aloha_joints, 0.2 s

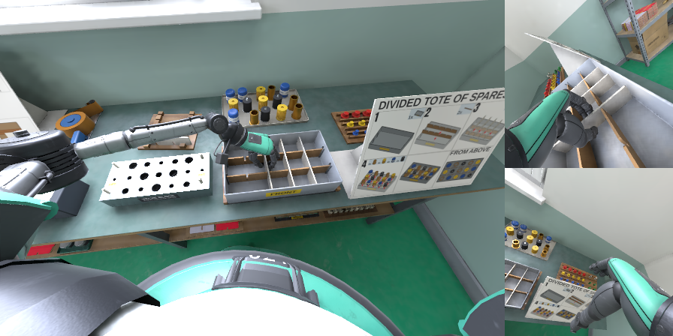R joints 10 124 32 102 117 -79 28, 418 -310 527, 0 0 -100, 100 0 0, 96, tips 15 -12 123, 21 106 124, 4 106 125, -13 107 122, -28 104 102. L joints 60 45 -79 102 94 -41 -42, 424 17 39, 0 -18 -98, -13 97 -18, 18, tips 15 -31 124, 24 -63 125, 6 -64 125, -10 -40 66, -21 -39 60. Torso joints 282. Base. Head 8 53. Camera 109 11 522, 52 9 -85, 14 -99 -1
[1.043, 0.793, -1.379, 1.776, 1.643, -0.719, -0.737, 0.19, 0.015, -0.031, 0.124, 0.024, -0.063, 0.125, 0.006, -0.064, 0.125, -0.010, -0.040, 0.066, -0.021, -0.039, 0.060, 0.171, 2.162, 0.552, 1.788, 2.034, -1.382, 0.489, 1.00, 0.015, -0.012, 0.123, 0.021, 0.106, 0.124, 0.004, 0.106, 0.125, -0.013, 0.107, 0.122, -0.028, 0.104, 0.102, 0.282, 0.000, 0.000, 0.000, 0.144, 0.930]

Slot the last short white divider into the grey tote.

[1.069, 0.808, -1.364, 1.812, 1.641, -0.745, -0.698, 0.13, 0.015, -0.034, 0.124, 0.024, -0.061, 0.125, 0.006, -0.061, 0.124, -0.010, -0.040, 0.066, -0.021, -0.039, 0.059, 0.172, 2.162, 0.552, 1.789, 2.034, -1.382, 0.489, 1.00, 0.015, -0.012, 0.123, 0.021, 0.106, 0.124, 0.004, 0.106, 0.125, -0.013, 0.107, 0.122, -0.028, 0.104, 0.102, 0.282, 0.000, 0.000, 0.000, 0.144, 0.929]
